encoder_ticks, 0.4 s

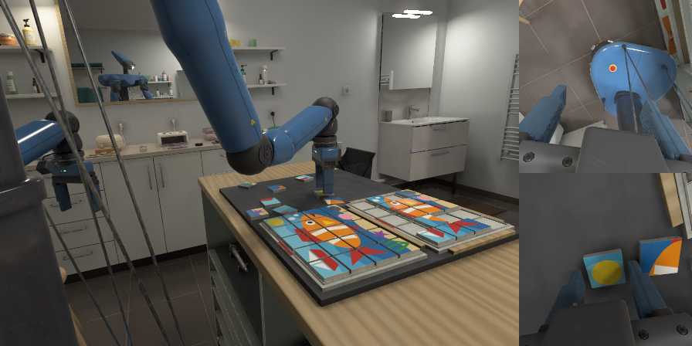R joints 27 18 90 0 -109 42, 488 -426 904, 0 0 -100, -94 -35 0, 56. L joints 1 -32 140 0 -109 -1, 235 217 911, 0 0 -100, 0 -100 0, 94. Torso joints 733. Base. Camera -368 -460 1172, 93 25 -25, 25 -97 -6
2358,2252,3076,2047,813,2528,56,2057,1690,3642,2051,812,2039,94,733,0,0,2048

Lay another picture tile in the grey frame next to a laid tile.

2358,2249,3054,2047,838,2530,36,2057,1690,3642,2051,812,2039,94,733,0,0,2048
